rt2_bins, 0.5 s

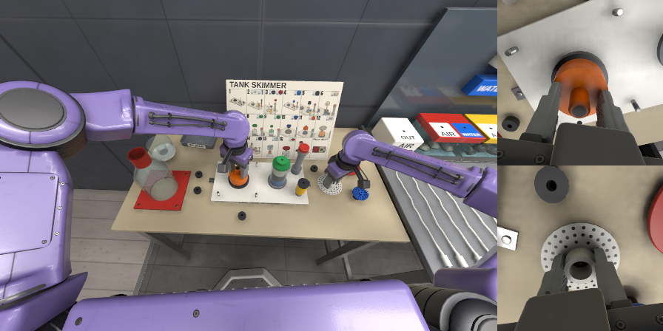R 454 -334 799, 1 0 -100, 42 -91 0, 34. L 485 15 857, 0 -1 -100, -57 -82 0, 43. Base. Head -3 54. Camera 123 -4 1386, 59 -3 -81, -5 -100 0

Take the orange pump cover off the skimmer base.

0 128 128 129 128 128 128 64 128 128 129 130 128 128 255 128 128 128 128 128
